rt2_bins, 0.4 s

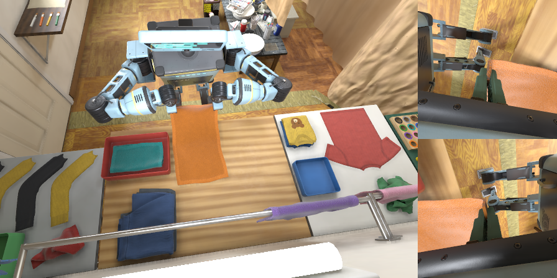R 288 -121 923, -33 1 -94, -94 0 33, 3. L 301 111 919, -33 0 -94, 94 1 -33, 4. Base. Camera 941 -54 1835, -42 9 -90, 17 98 2

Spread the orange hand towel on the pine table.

0 137 122 127 127 122 128 255 135 125 124 127 124 128 242 128 128 128
